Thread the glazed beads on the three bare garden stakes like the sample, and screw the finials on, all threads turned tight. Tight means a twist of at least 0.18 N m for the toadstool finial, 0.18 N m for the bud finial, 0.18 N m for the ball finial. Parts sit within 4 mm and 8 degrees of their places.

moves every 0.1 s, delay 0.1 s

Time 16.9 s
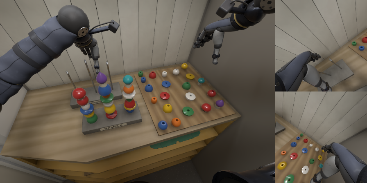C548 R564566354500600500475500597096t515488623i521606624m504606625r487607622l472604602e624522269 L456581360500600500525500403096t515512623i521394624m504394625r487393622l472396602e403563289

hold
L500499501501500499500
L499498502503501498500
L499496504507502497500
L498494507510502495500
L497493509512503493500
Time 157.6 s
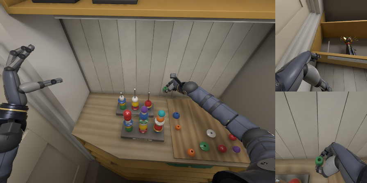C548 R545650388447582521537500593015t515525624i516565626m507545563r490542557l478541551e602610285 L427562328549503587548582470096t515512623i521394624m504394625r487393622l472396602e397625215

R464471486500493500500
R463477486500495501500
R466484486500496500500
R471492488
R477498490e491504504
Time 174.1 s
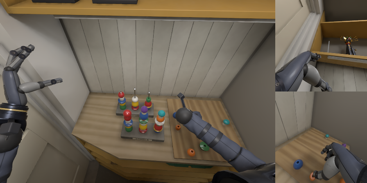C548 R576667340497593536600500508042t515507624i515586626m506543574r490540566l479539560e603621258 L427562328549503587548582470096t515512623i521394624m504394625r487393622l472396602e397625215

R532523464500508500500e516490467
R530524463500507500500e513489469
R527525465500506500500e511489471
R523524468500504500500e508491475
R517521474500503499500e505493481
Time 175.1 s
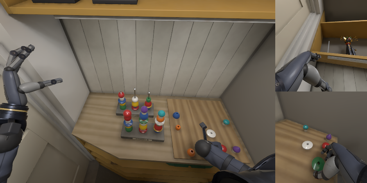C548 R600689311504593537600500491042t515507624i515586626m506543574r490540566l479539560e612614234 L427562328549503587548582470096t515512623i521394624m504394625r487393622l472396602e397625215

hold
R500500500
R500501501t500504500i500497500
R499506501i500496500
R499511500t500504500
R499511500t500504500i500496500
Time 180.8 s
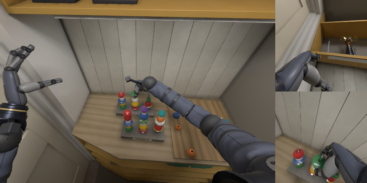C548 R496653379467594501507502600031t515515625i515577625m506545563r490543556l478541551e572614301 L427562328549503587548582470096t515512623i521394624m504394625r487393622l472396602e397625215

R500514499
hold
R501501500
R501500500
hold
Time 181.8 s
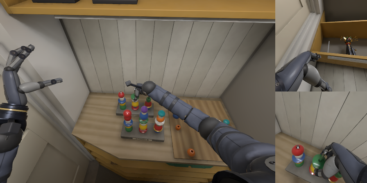C548 R496658379467595501507501600033t515514625i515578626m506545563r490543556l478541551e571616299 L427562328549503587548582470096t515512623i521394624m504394625r487393622l472396602e397625215

R512477501500502500500t500496500i500504500
R523474501500504500500t500494500i500507500m500499505r500498504l500499504
R537480499500506500500m500498507l500499503e528492497
R548488498500508500500m500498507r500498507l501498505e535492491
R553497496500508499500m500500506r500500504l500500503
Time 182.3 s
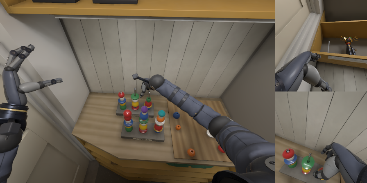C548 R509647379468595504514501599042t515507625i515586626m506544568r490541559l478540554e579613299 L427562328549503587548582470096t515512623i521394624m504394625r487393622l472396602e398625215

R553503494500508499500m500500505r500500504l500500503
R552508492500509500500r500500502l500500503
R551510490500510500500r500500502l500500502
R550512488500510499500t500501500r500500502l501500501
R550514486499510499500l501500501e530490476
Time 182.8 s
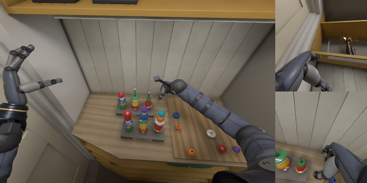C548 R539650375470595510532501595043t515507625i515586626m506543574r490541565l478540558e598610288 L427562328549503587548582470096t515512623i521394624m504394625r487393622l472396602e397625215

R550515485499511500500r500499501e529488476
R549516484500511500500l500499501e526488475
R547517482500511499500e524488475
R546517481500511499500
R546518479500510499500
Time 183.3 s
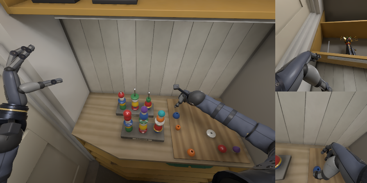C548 R566659366473595515551501586042t515507625i515586626m506543574r490540566l478539560e614604274 L427563328549503587548582470096t515512623i521394624m504394625r487393622l472396602e397625215

R545518478500510499500
R544519476500510499500
R543520475500509499500
R542520474499509499500
R541520473499509500500e512484482
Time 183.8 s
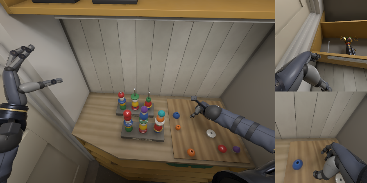C548 R591669353477595520566500575042t515507625i515586626m506543574r490540566l478539560e624596261 L427562328549503587548582470096t515512623i521394624m504394625r487393622l472396602e397625215

R540521471500508500500e510486482
R538522471500507499500e507491481
R534523471500506499500e503497481
R530523473500505500500
R523521478500503500500
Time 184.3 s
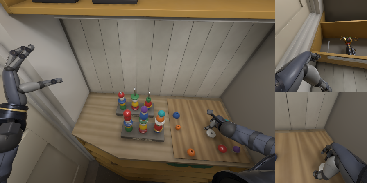C548 R611682337480596522575500566042t515507625i515586626m506543574r490540566l478539560e628590250 L427562328549503587548582470096t515512623i521394624m504394625r487393622l472396602e397625215

R515519484500502499500
R508514491
R504510496
R501505499
hold
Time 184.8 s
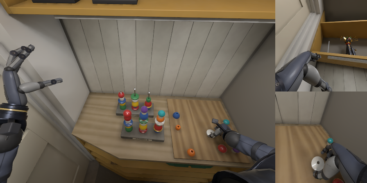C548 R618690331481596523577500564042t515507625i515586626m506543574r490540566l478539560e627594244 L427562328549503587548582470096t515512623i521394624m504394625r487393622l472396602e397625215

hold
R500505500t500503500i500497500
R501510500i500496500
R500511500t500503500
R500509500t500503500i500496500
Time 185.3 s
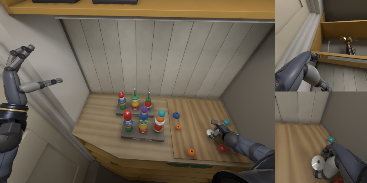C548 R618693331482596523577500564039t515509625i515583626m506543574r490540566l478539560e625596244 L427562328549503587548582470096t515512623i521394624m504394625r487393622l472396602e397625215

Rt500503500i500495500
R500501500t500503500i500495500
Rt500503500i500495500
Rt500501500i500497500
Rt501508499i501491499m500500498r500501498l501500498
Rt501515498i502485497m500500497r500500497
R497494501t501518498i502483497m500500497r500500497l501500497
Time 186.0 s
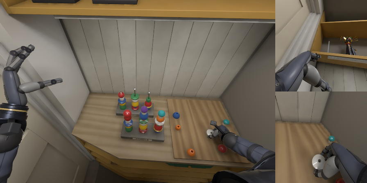C548 R618694331482596523577500564033t515513624i515577626m506543573r490540565l479539559e624599244 L427562328549503587548582470096t515512623i521394624m504394625r487393622l472396602e397625215

R494485502500499500500t501519497i502482496m500500497r500500497
R485477507500497500500i502482497m500500497r500500497l501500497e510481509
R476471511500495500500t501519497m500500497r500500497e510480514
R468468515500494500500m500500497r500500497l500500498
R463468517499493501500m500500497r500500497l500500498
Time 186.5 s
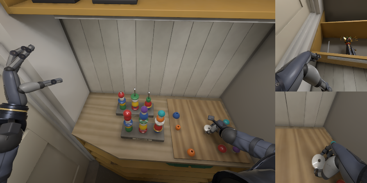C548 R610683335481596522573499568031t515514624i515577626m506543568r490540560l480539555e627592247 L427562328549503587548582470096t515512623i521394624m504394625r487393622l472396602e397625215

R460469518499492501500
R460470518500492500500m500500497r500501498l500501498
R459471518500491500500
R458472519500491500500
R458473519500491500500m500501499r499501499l500501499
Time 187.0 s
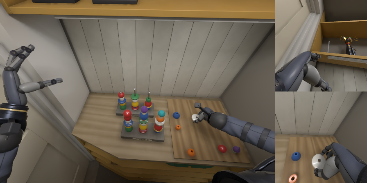C548 R587667345477596518562500578031t515514624i515577626m506544564r491541557l479540552e628589256 L427562328549503587548582470096t515512623i521394624m504394625r487393622l472396602e397625215

R458474519500490501500
R457474519500490501500e488513522
R457475519500490500500t502518497m500501499r500501499l500501499e485515524
R456476520500491500500
R456477520500491501500
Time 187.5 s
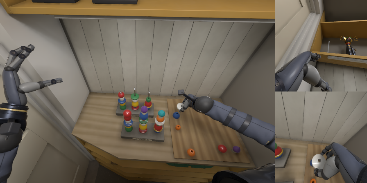C548 R564652356475596513547500589032t515514624i515577626m506545563r490542556l478541551e622597267 L427562328549503587548582470096t515512623i521394624m504394625r487393622l472396602e397625215

R456478520501491501500
R456479520501492500500
R455481521500493500500
R455483521500494501500
R456487521500495501500
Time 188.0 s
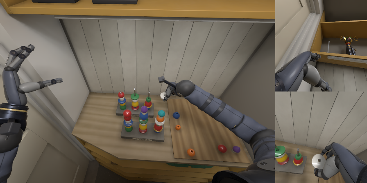C548 R536640368472596509531500595032t515514624i515577626m506545562r490542556l478542551e602608287 L427562328549503587548582470096t515512623i521394624m504394625r487393622l472396602e397625215

R460492520500496500500
R467497517501497500500e472503521
R475500513501498500500
R484502508
R491502505
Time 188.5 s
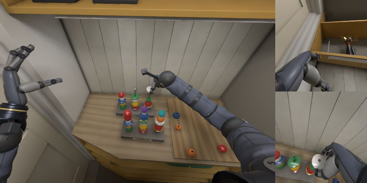C548 R520638376472596508526500596032t515514624i515577626m506545562r490542556l478542551e589610296 L427562328549503587548582470096t515512623i521394624m504394625r487393622l472396602e398625215

hold
hold
R500500500
R500500500
hold
R502502500
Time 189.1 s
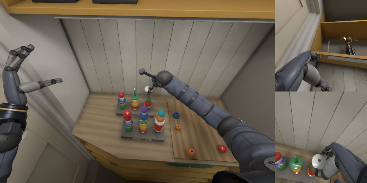C548 R519639377472596508527500596032t515514624i515577626m506545562r490542556l478542551e586611298 L427562328549503587548582470096t515512623i521394624m504394625r487393622l472396602e397625215

R502506500
R502511499
R500517499
R500524500
R500529500
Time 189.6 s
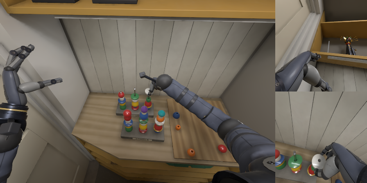C548 R519645377472596508526500596032t515514624i515577626m506545562r490542556l478542551e586612296 L427562328549503587548582470096t515512623i521394624m504394625r487393622l472396602e397625215

R500528500
R500523500
R500516499
R500510499
R500504500
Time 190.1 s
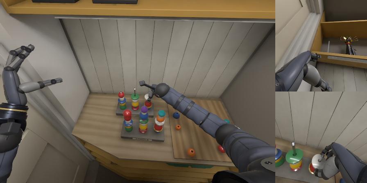C548 R519658377472596508527500596032t515514624i515576626m506545562r490542556l478542551e584616292 L427562328549503587548582470096t515512623i521394624m504394625r487393622l472396602e397625215

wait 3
Rt500509499i501491498
R501502500t499500500i500500501
R507501497t500499500i500502500
R515501492t500498500i500502500e516496494
R526504486500501501500t500496500i500503500e526494486
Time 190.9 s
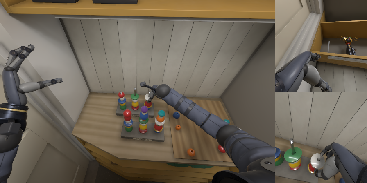C548 R522658376472596508527500596034t515513624i515578626m506545562r490542556l478542551e586616292 L427562328549503587548582470096t515512623i521394624m504394625r487393622l472396602e398625215

R534508480500501502500t500495500i500506500m500499503r500499502l500499501
R539512474500502502500t500498500m500499506r500498506l501498505
R541515470501502502500r500500505l500499504
R541517469501502503500m500500506r500499503l501498504
R540519469501503503500m500500506r500500502l500499504
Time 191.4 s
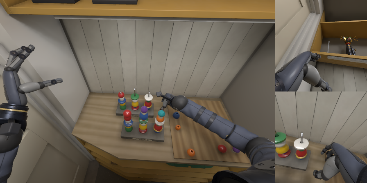C548 R541665363469595510530500595040t515509624i515584626m506544568r490541561l478540555e603613278 L427563328549503587548582470096t515512623i521394624m504394625r487393622l472396602e397625215

R539521469501503502500m500499505r500500502l501499504e530483469
R537523468500502502500r500500502l500501503
R534525471500502502500r500500502l500500502
R530525475m500500501r500500502l500500501
R522525481500501501500r500500502
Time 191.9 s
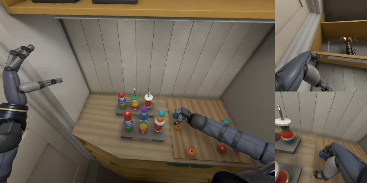C548 R561677346465593512534500594040t515509624i515584626m506543574r490540564l478539559e618604261 L427562328549503587548582470096t515512623i521394624m504394625r487393622l472396602e397625215

R514522487
R507517493
R503511497
R501505499
R500502500
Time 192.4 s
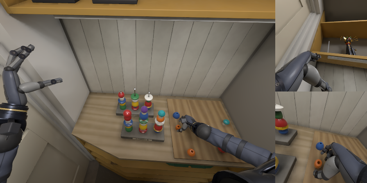C548 R567687341465593513534500594040t515509624i515584626m506543574r490540566l478539560e619606254 L427562328549503587548582470096t515512623i521394624m504394625r487393622l472396602e397625215

hold
hold
R500504500t500504500i500497500
R500508500t500505500i500496500
R500511500t500505500i500496500
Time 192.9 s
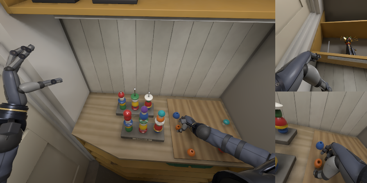C548 R567688341465593512535500594037t515511624i515583626m506543574r490540566l478539560e618606254 L427562328549503587548582470096t515512623i521394624m504394625r487393622l472396602e397625215

R500512500t500504500i500495500
R500510500t500504500i500495500
R500507500i500495500
R500503500t500503500i500494500
Rt500504500i500494499
